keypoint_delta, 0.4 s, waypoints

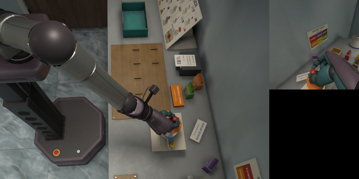R 171 878 297, 60 71 37, 54 -1 -84, 5, tips 16 32 124, 16 60 125, 6 45 63, -11 43 56, -22 42 50. Base. Camera 1163, 1 90 44, 100 -1 0

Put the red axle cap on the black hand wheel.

R501514500502499496497499504t501512496i502489497m500500500r500500500l500500500 B500500500
